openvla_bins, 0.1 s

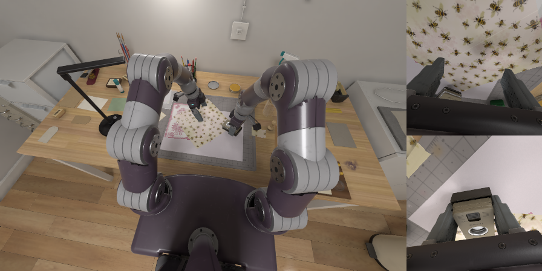R 161 -33 748, -4 47 88, -64 67 -39, 56. L -6 -128 780, 34 52 79, 19 -86 48, 94. Base. Camera 684, 0 -50 -87

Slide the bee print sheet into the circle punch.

146 125 131 126 120 108 125 140 134 129 132 118 132 255 128 128 128
